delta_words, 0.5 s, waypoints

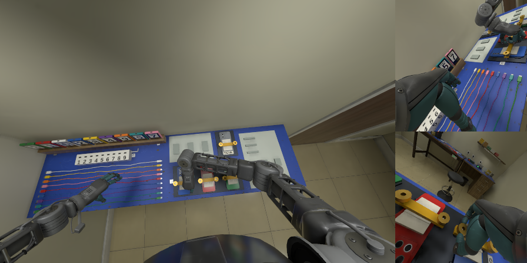R -37 839 4, 0 100 0, 2 0 -100, 14, tips 17 27 106, 17 67 107, 6 44 74, -10 40 65. L -423 708 -27, 0 100 0, -44 0 -90, 96, tips 15 12 123, 21 -106 124, 4 -106 125, -13 -107 122. Base. Head -9 69. Camera 864, 0 93 36, 100 0 0

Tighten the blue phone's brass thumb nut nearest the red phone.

R near 1 tipaway 0 close 14t502518491i504480489m500500498r500500498 L right 0 B500500500 E499500
